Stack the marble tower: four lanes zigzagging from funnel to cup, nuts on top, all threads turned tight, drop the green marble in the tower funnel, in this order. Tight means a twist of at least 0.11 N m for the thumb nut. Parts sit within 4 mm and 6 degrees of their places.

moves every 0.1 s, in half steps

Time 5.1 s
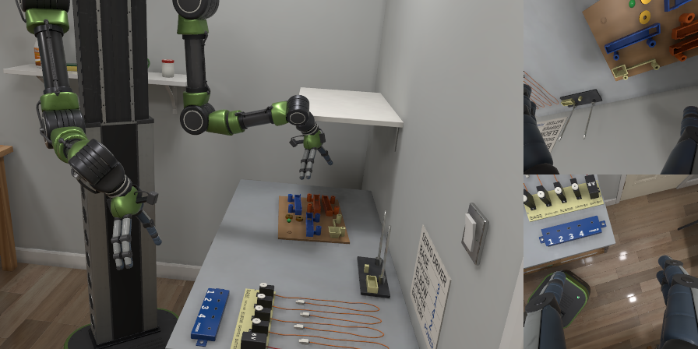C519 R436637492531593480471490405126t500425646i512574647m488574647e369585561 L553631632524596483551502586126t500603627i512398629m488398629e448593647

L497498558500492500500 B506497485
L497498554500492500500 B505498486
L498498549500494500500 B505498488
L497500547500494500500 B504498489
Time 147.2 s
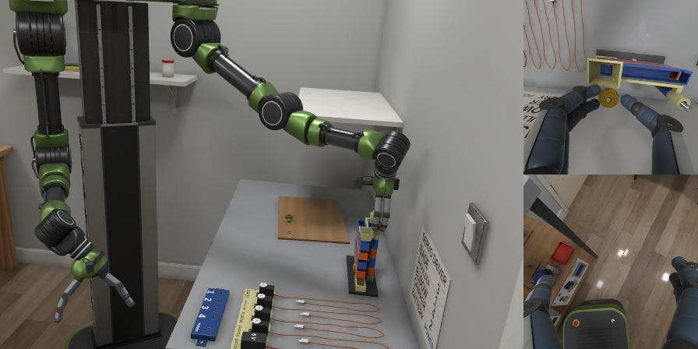C519 R403689504521587455410500456126t500412637i512587639m488587639e343620600 L588640556499600492509508599029t500523645i512478646m488477646e515571592

L493496503500488500500i500499501
Li500499500
L496496502
Lt500496500i500504500m500504500
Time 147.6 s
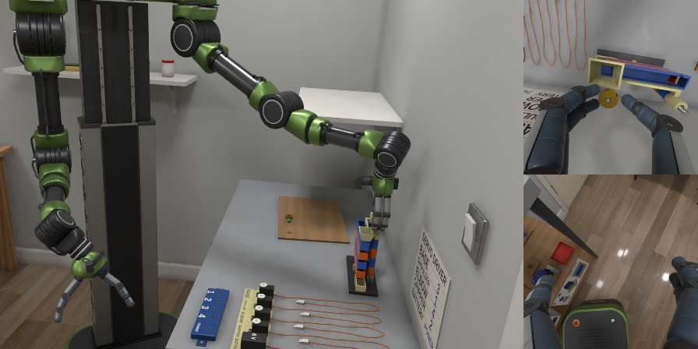C519 R403688504521587455410500456126t500412637i512587639m488587639e343620600 L587640556499600492507508599030t500524645i512477647m488477646e515570592

L499498502500502500500t500489500i500512500m500512500
L497496501498506499500t500489500
L497496501t500498499i500502499m500502499
L498498503500512500500t500492495i500505496m500506496
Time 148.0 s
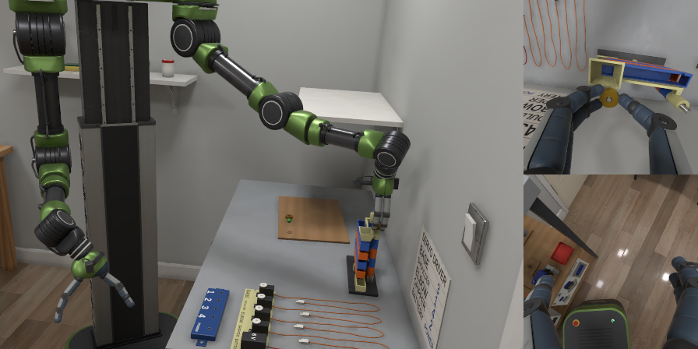C519 R403689504521587455410500456126t500412637i512587639m488587639e343620600 L587640556499600491509509599021t500519646i512482647m488481647e515571592

L499500502500544500500t500485492i500510494m500511494
L499498502500580500500t500484493i500512495m500512495
L500496500498606499500t500484493i500515495m500514495
L500496500499616497500
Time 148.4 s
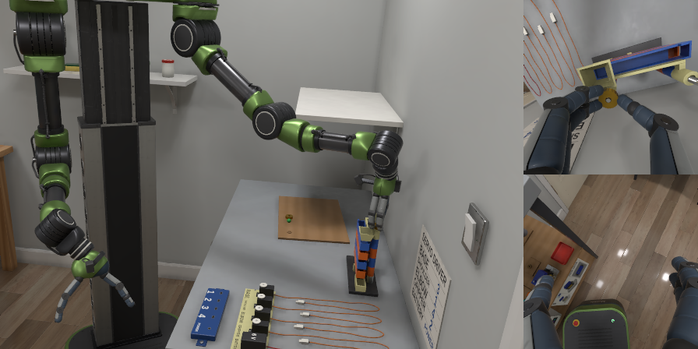C519 R403688504521587455410500456126t500412637i512587639m488587639e343620600 L588641556495600492546509588018t500517644i512482646m488482646e511579594

L498496499499618497500
L498496499499618497500i500514495
L498496499499618497500
L498496499499618497500
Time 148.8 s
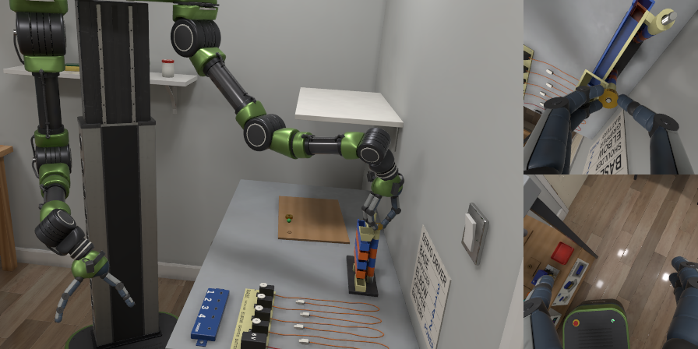C519 R403688504521587455410500456126t500412637i512587639m488587639e343620600 L588641556492600497596509526018t500517644i512482646m488482646e504590600

L497496498499618497500
L497496498498610499500
L496496499498576499500
L497494501498540499500
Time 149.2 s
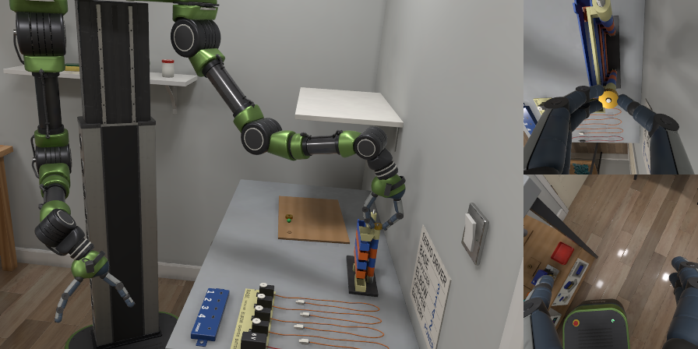C519 R403688504521587455410500456126t500412637i512587639m488587639e343620600 L588641555493600502595508469018t500517644i512482646m488482646e502594604

hold
hold
hold
L496496502500496500500t500488496i500510497m500510497
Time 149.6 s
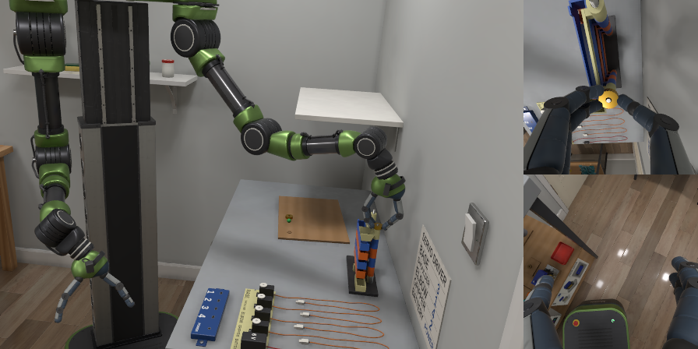C519 R403689504521587455410500456126t500412637i512587639m488587639e343620600 L588641555493600502594508466018t500517644i512482646m488482646e502595605

L496496502500492500500t500496499i500503499m500503499
L496496502500486500500t500501500i500499500m500499500
L496496502500476500500t500502500i500498500m500498500
L496494502500448500500t500503500i500497500m500497500
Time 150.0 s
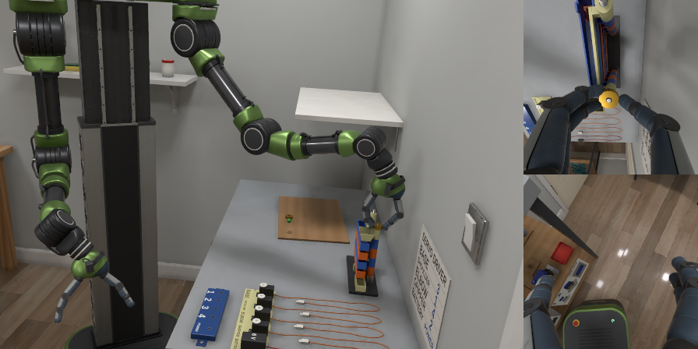C519 R403688504521587455410500456126t500412637i512587639m488587639e343620600 L588640556492600501597508477023t500520645i512481646m488480646e502594604

L497494505500416500500
L497494505500396500500
L498494503500388500500t500501500i500498500m500499500
L496494502500386500500t500502500i500498500m500499500
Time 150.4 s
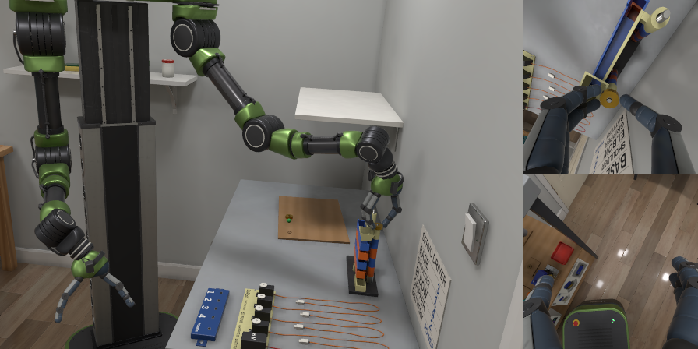C519 R403689504521587455410500456126t500412637i512587639m488587639e343620600 L588640556492600496592509537027t500522645i512478646m488478646e504591601

L496494502500386500500m500499500
L497498505502386501500t500502501m500499500
L495500504502386501500m500499500
L495500504502386501500
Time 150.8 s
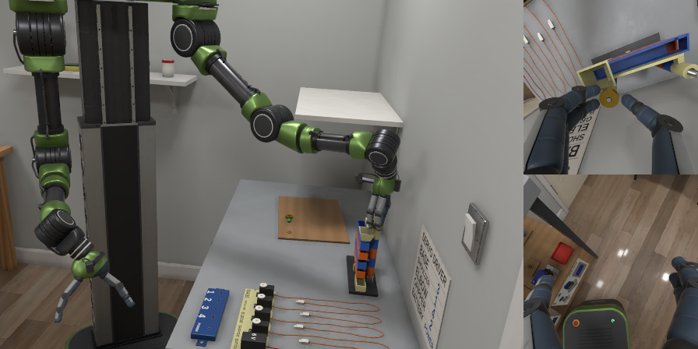C519 R403688504521587455410500456126t500412637i512587639m488587639e343620600 L588640556496600492546509588030t500524645i512477646m488477646e509582595

L493500503503394499500t500501500
L495498504503426499500
L495496504
L495496504500488500500
